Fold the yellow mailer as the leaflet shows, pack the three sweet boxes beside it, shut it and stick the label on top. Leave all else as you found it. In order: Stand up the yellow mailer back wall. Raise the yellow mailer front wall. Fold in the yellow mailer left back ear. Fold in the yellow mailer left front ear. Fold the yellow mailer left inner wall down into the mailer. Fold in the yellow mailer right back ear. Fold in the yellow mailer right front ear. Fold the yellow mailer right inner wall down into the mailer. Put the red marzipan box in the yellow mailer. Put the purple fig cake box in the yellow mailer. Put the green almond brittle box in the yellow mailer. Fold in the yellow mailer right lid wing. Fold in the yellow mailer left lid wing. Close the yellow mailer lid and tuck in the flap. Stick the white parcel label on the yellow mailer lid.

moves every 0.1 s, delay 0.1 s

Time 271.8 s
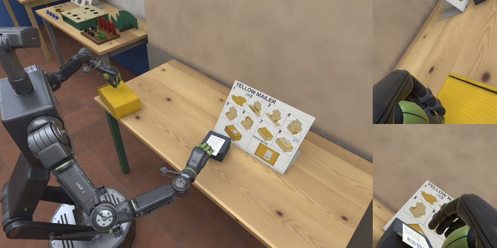C544 R516727436542556571528417549029t515525624i521569626m504569625r488569622l473571609e424716357 L396715552509600501401509492000t515459624i521449625m504451625r487449621l473447609e306710549

R510511520506500496500
R511504522
R507500513
R502499504
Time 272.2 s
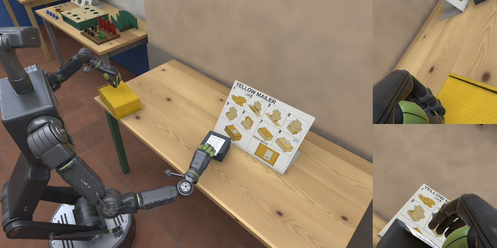C544 R520733444545546576524411540029t515525624i521569626m504569625r488569622l473571609e426723372 L396715552509600501401509492000t515459624i521449625m504451625r487449621l473447609e306710549

hold
Rt500505500i500494500m500495500r500495500l500495500
hold
Rt500505500i500493500m500495500r500495500l500495500
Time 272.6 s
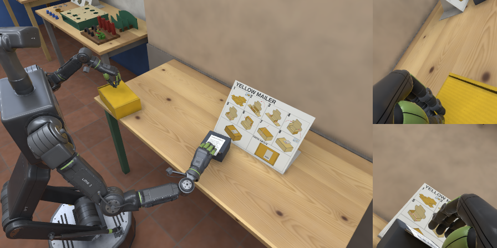C544 R521733445545547576524412540028t515526624i521568626m504568625r488569622l473571609e426723373 L396715552509600501401509492000t515459624i521449625m504451625r487449621l473447609e306710549

Rt500504500i500493500m500495500r500495500l500495500
R499499499t500504500i500493500m500495500r500495500l500495500
Rt500504500i500493500m500495500r500495500l500495500
Rt500504500i500493499m500495500r500495500l500495500
